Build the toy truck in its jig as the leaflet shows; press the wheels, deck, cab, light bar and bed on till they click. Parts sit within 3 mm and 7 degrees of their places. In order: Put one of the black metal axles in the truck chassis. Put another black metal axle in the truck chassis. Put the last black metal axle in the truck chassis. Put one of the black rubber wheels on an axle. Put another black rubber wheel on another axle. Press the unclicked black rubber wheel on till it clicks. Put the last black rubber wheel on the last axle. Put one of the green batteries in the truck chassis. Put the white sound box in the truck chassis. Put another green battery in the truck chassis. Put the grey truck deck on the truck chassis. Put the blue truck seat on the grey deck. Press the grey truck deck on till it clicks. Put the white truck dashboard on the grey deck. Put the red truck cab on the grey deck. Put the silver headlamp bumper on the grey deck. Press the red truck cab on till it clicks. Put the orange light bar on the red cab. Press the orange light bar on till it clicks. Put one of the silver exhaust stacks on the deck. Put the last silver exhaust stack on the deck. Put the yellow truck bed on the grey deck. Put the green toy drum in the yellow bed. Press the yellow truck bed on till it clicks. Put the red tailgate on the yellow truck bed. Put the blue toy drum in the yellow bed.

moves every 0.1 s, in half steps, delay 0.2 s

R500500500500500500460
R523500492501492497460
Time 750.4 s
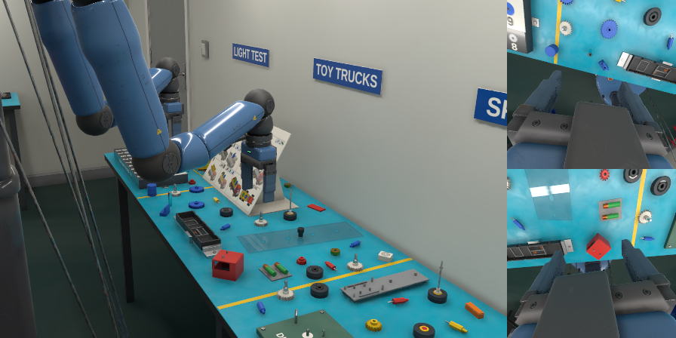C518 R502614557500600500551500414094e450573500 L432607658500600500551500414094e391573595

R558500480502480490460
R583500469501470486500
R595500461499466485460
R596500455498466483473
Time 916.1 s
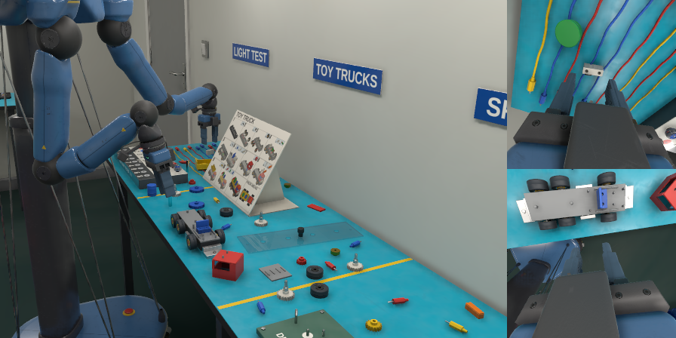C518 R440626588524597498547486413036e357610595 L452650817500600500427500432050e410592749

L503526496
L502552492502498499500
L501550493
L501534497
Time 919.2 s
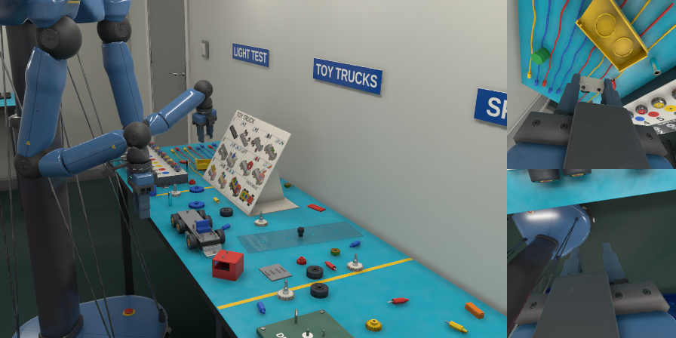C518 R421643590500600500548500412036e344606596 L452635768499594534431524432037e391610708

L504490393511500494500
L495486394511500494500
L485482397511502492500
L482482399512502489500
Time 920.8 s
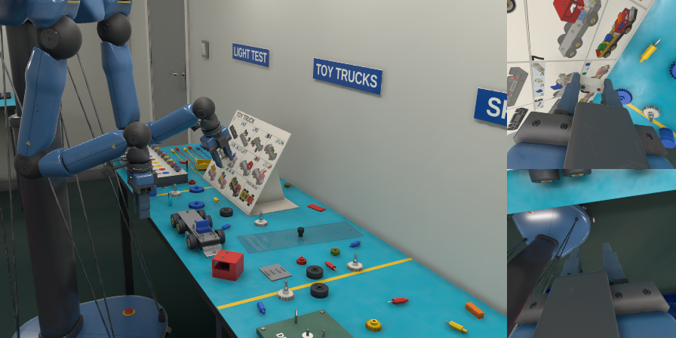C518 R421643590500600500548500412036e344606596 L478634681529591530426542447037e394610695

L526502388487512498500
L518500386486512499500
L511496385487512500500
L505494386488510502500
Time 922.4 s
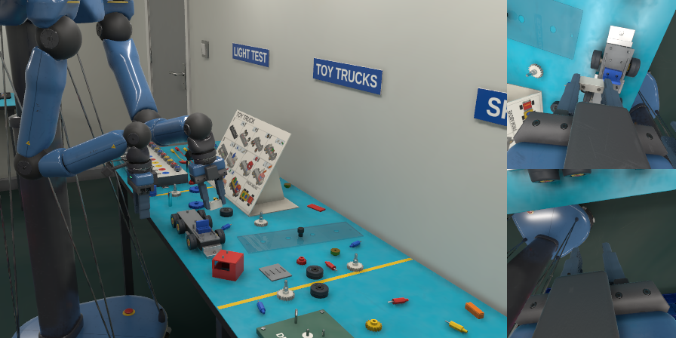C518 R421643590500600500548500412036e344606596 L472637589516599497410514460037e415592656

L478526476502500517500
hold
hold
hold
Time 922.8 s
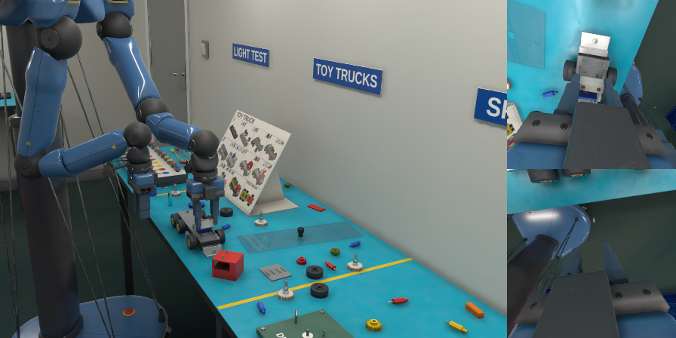C518 R421643589500600500548500412036e344606596 L467645580500600500409500459037e421580645

hold
L500500500
hold
R500500500
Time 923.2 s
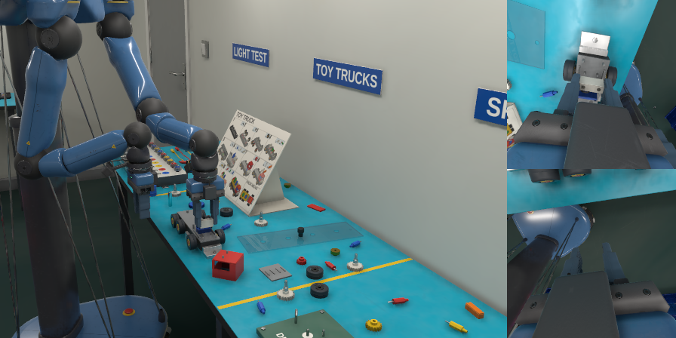C518 R421643590500600500548500412036e344606596 L467645580500600500409500459037e421581646

hold
R500500500
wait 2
L500510500501500502500
L501520502
L503520501
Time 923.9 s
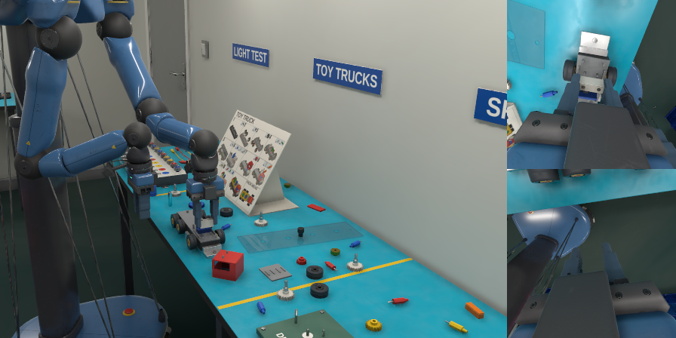C518 R421643589500600500548500412036e344606596 L467646580500600500409500459037e421580645

R500500500 L500518500
L500516500
L500514500
L500508500
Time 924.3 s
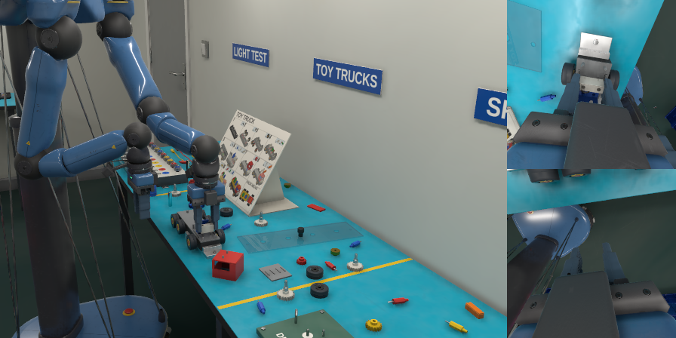C518 R421643589500600500548500412036e344606596 L467650580500600500409500459037e422579645

hold
hold
L500498500500498500510
L498500501500498500508
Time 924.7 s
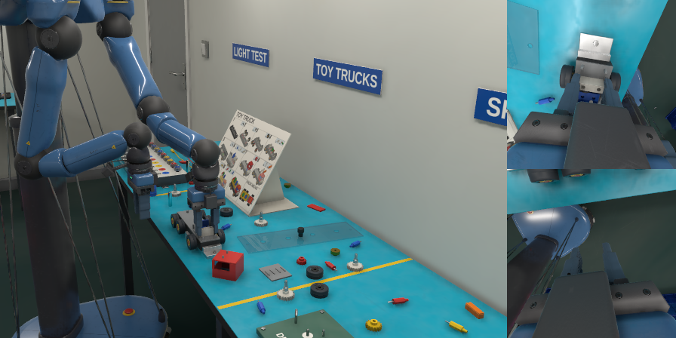C518 R421643589500600500548500412036e344606596 L467652580500600500409500459037e422579644

hold
hold
L500494500
L500476500
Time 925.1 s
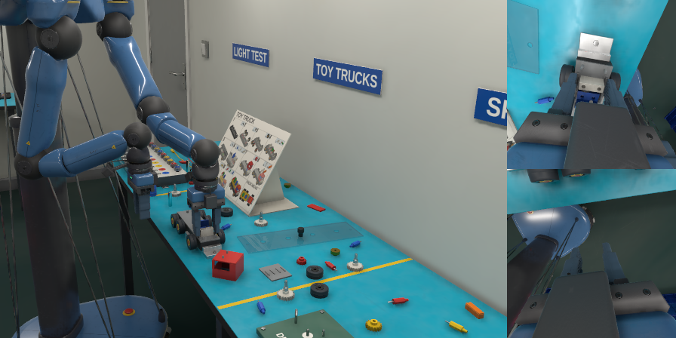C518 R421643589500600500548500412036e344606596 L467652580500600500409500459047e422579645

L500456504
L502450529503496501500
R504498500500502500540 L503454560504492500500
R533494494500510496540 L498462585504490500500
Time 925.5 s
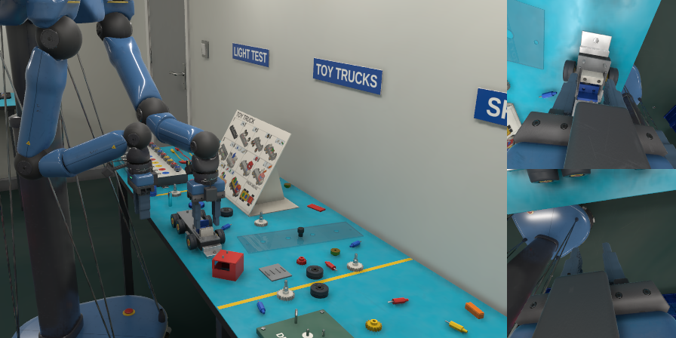C518 R421643589500600500548500412036e344606596 L467644583500600501409500458045e421582647

R565490486500520491540 L495474600505488502500
R586486479501528488540 L495484605505486502500
R596482471501532488527 L498492606505484502500
R597484464500534491500 L510506604503482501500
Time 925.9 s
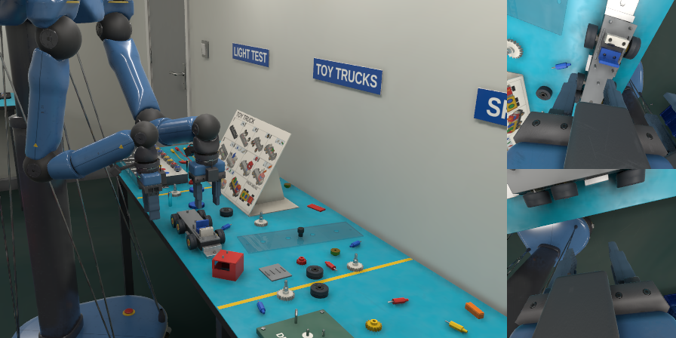C518 R433641587506600500535498407069e355609596 L466637603499600503414501450045e416594661

R593490457499536494500 L521520602502480499500
R588496448499536498500 L521524602500478500500
R582498442498534501500 L516524602500478500500
R580496437498534501500 L512522603500478500500
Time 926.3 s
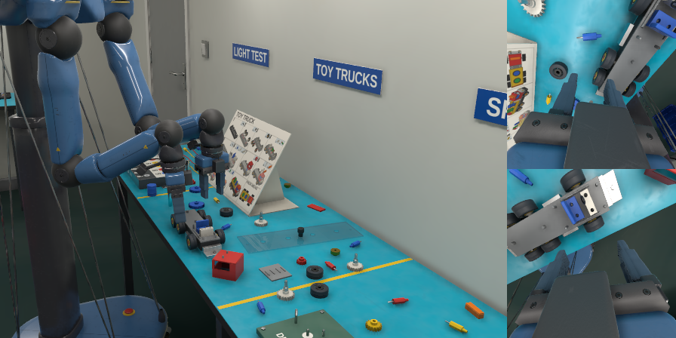C518 R452639579510599498512497401081e371611594 L469640623499600504421502439045e413600671

R575492433498534501500 L505520602500478500500
R571486430498534501500 L497518604500476500500
R569488429499532503500 L491514602499476498500
R563504428503524505500 L484512602499476498500
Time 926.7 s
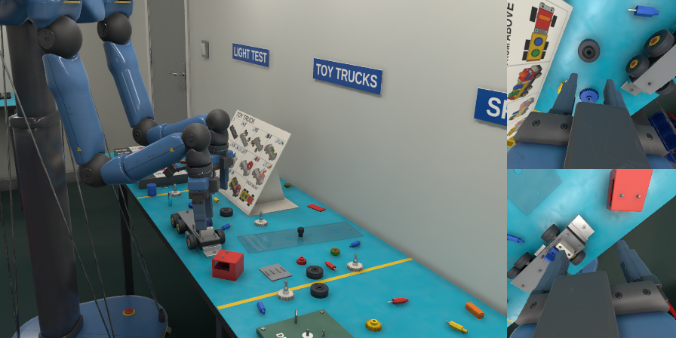C518 R471637562507600495482496402081e396608587 L471645649498600502434500424045e405607687

R557522429506516506500 L475512602500476500500
R546530434507512505500 L467508599502476499500
R536530444507508505500 L461504596501476497500
R519518467 L454502593499474498500
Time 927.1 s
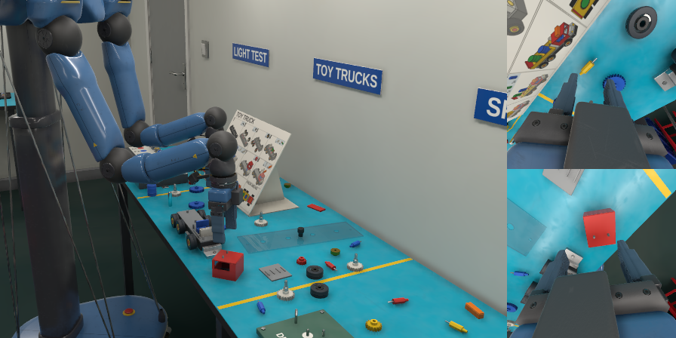C518 R483640548502600497469498405081e409603580 L467647669498600501448500415045e397609695

R504506491501500502500 L448500589500474500500
R499500503500500500500 L447496578500476500500
L452494562499478498500
L471498536502486499500
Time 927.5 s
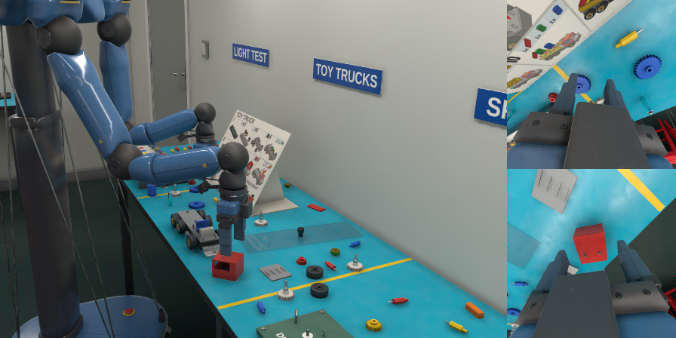C518 R487643542499600500466500406081e415598574 L456647689499600500465500406045e383611701

L491500509
hold
hold
hold
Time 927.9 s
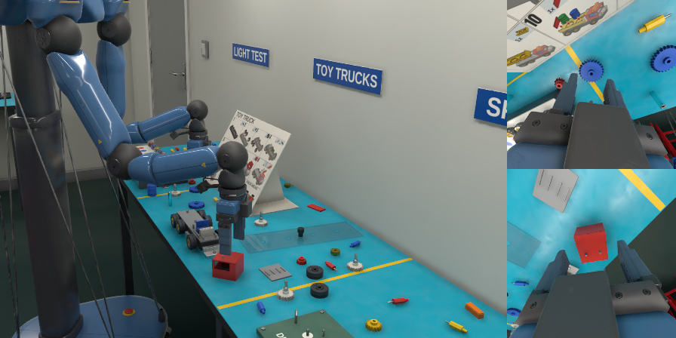C518 R487643542500600500466500406081e415598575 L451647695500600500473500404045e375611702

hold
R498498501 L499500503
hold
hold
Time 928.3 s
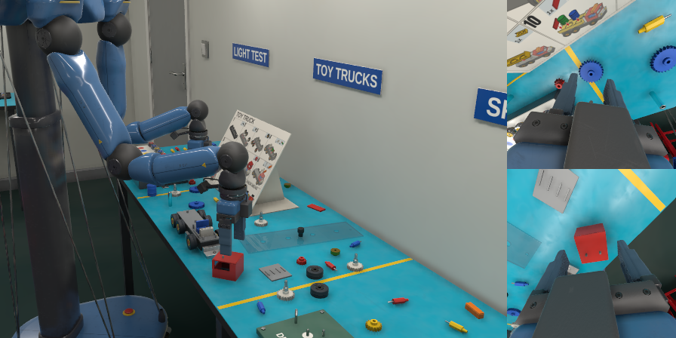C518 R487643543500600500466500406081e415598575 L451647696500600500473500404045e375611702

hold
R499522503500500500490 L500498500
R499544503
R500550500
R502544499
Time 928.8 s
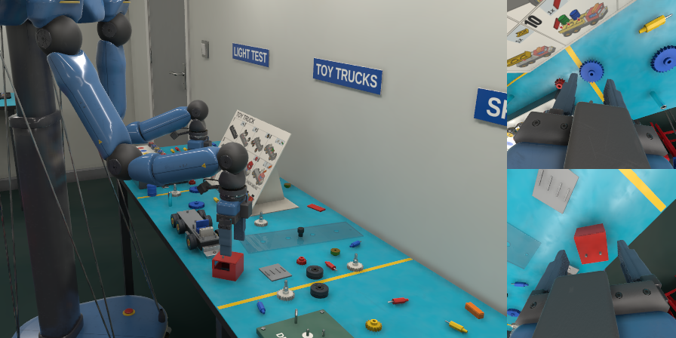C518 R487647543500600500467500406081e414599575 L451647696500600500473500404045e375611702

R500532500
R498520501
R500512500
R500506500
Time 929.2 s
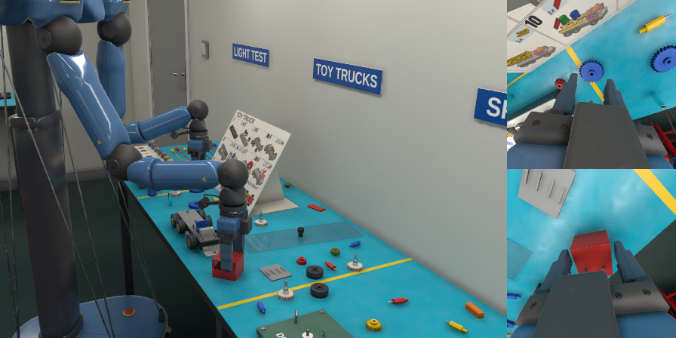C518 R487655543500600500466500406071e414599575 L451647696500600500473500404045e375611702

R500502500
hold
R500500500500500500460
R500500500500500500460
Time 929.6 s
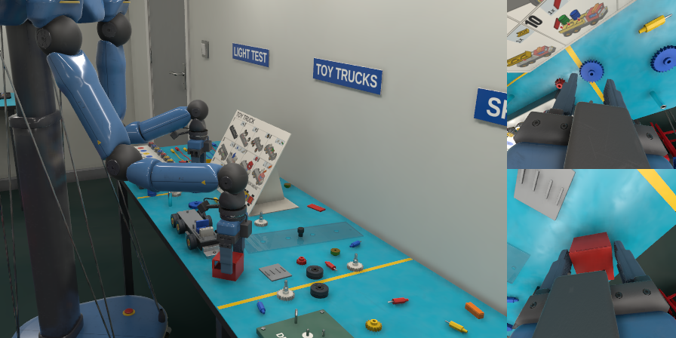C518 R487657543500600500466500406071e414599575 L451647696500600500473500404045e375611702

R500498500500500500460
hold
R500500500500500500460
R500500500500500500490
R500500500500500500490
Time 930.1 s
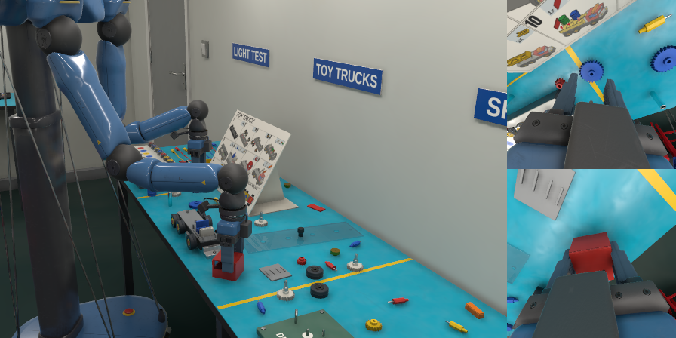C518 R487657543500600500467500406057e414599575 L451647696500600500473500404045e375611702

R500500500500500500490
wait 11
R499502498
hold
hold
R500480500 L511486499499500494525
R500458500 L520474499499500489500
R504436498499500498500 L515480499
R509422495498500496500
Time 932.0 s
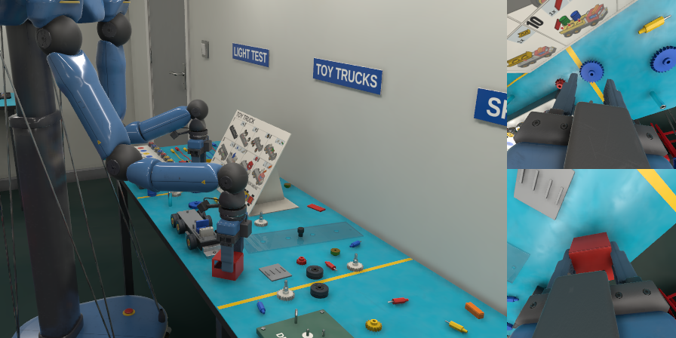C518 R487655543500600500466500406057e414599575 L452646696502600500473501404045e375611702

R517412493496500493500
R520410491495500491500
R517418493495500491500
R513430495496500493500
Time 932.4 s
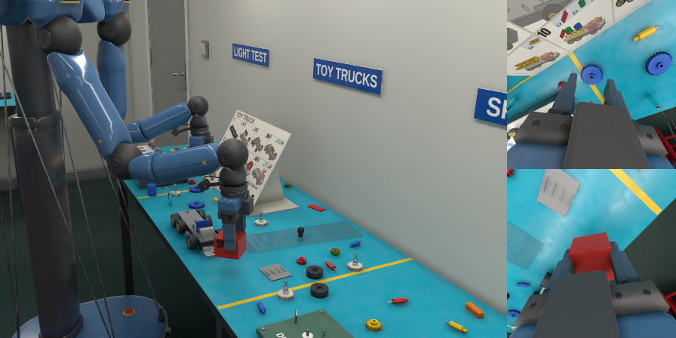C518 R489639542503600498466500406057e416598574 L454643695505600500473501404053e376611702

R507460496
R502488499
hold
R500500500
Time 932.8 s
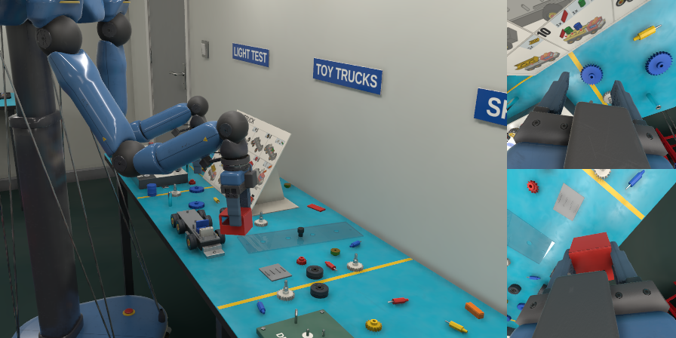C518 R492624541508600496466499406057e419596573 L454643695505600500473501404070e376611702

B500501500
B496506500
B491516500
B485526500
B480534501
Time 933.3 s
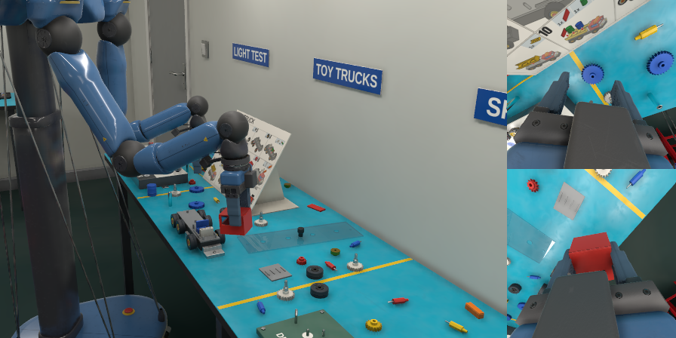C518 R491625542508600496466499406057e419595574 L453643697504600500473501404070e376611703

B477537501
B478537501
B482531500
B487523500
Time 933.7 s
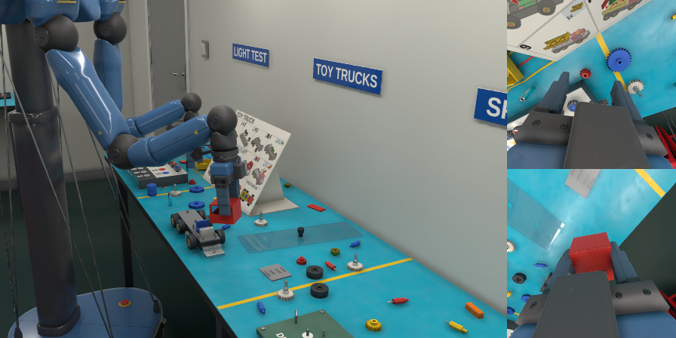C518 R483624559508600496467499406057e412595589 L445643714505600500473501404070e369611717

B493512500
hold
hold
hold
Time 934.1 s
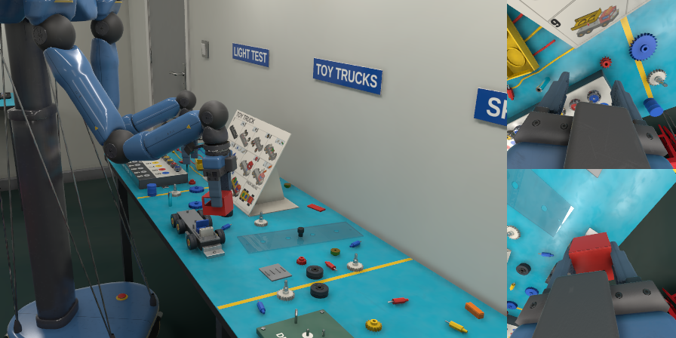C518 R479624568508600495467498406057e406596600 L441643723505600499473501404070e363611728

hold
hold
hold
hold
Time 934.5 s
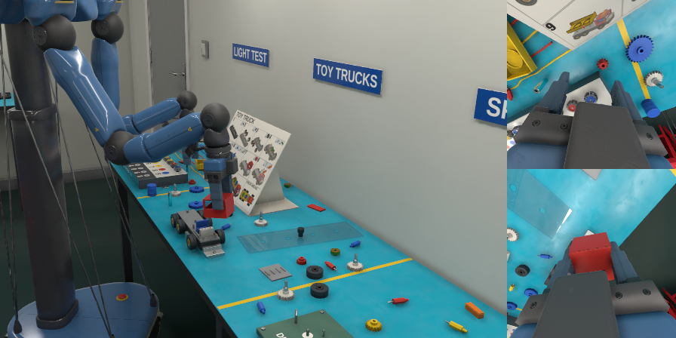C518 R480625567508600496467499406057e407596599 L441643722504600500473501404070e363611728

hold
hold
hold
L519494526491508496500
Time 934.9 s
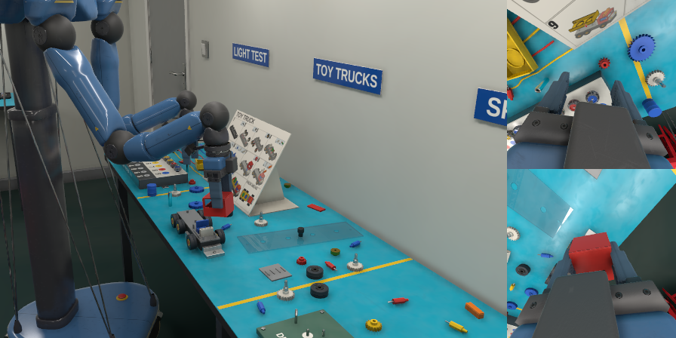C518 R479625567508600496467499406057e407596600 L441643722505600500473501404070e363611728

L539488552482516492500
L546484569480520488500
L546480577481522485500
L543478581483522482500
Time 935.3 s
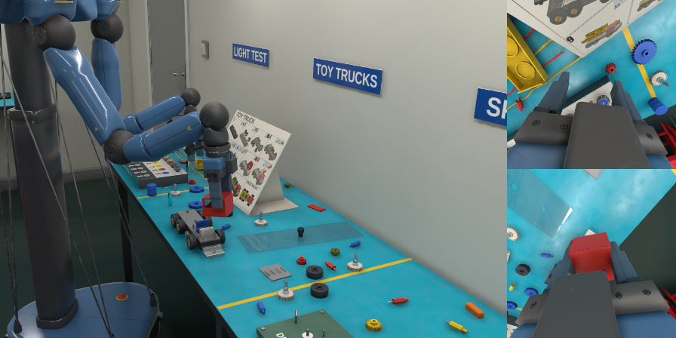C518 R479624567508600496467499406057e407596600 L447641729508599490466494406070e366611727

L543480581487522480500
L556490566495526482500
L568502547500530487500
L575506539503532489500
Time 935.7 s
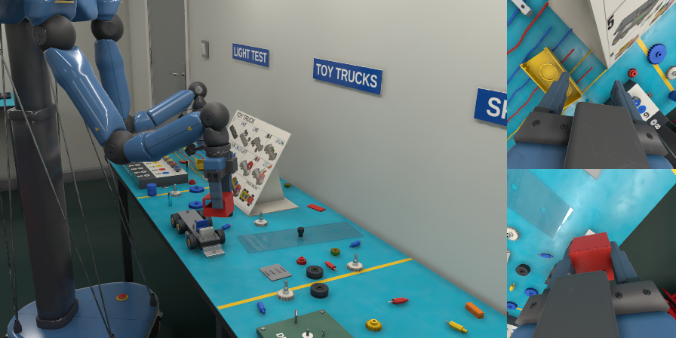C518 R479625567508600496467499406057e407596600 L457637747519595476448489415070e376611731

L578504535504534491500
L578506531505534493500
L575510530505532493500
L575524526504532495500
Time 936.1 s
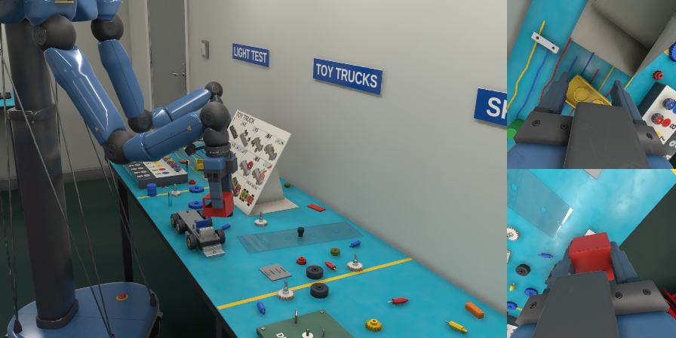C518 R480625567508600496467499406057e407596600 L474638756519594473428495431070e391608738

L574540519505534497500
L566544512505534497500
L557540508506530499500
L532524505504518500500
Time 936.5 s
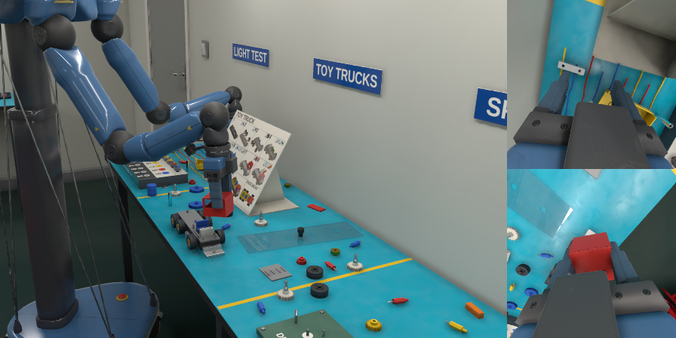C518 R479624567508600496467499406057e407596600 L490645761515595471412499452070e407600745

hold
hold
hold
hold
